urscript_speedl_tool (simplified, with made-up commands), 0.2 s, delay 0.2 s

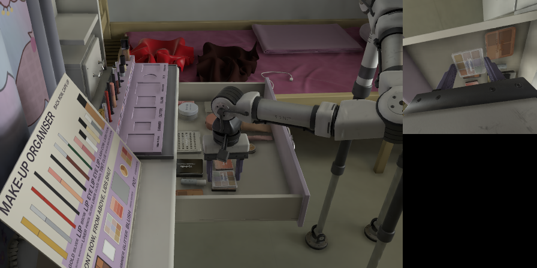R 71 717 816, 0 100 0, -100 0 -9, 64. Base. Camera 804, 1 58 81, 100 -2 0

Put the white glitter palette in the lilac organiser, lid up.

speedl(in_tool([-0.201, 0.084, -0.180, 0.01, -0.03, 0.06]), a=5)
rq_move(116)
set_base([0.000, 0.000, 0.00])
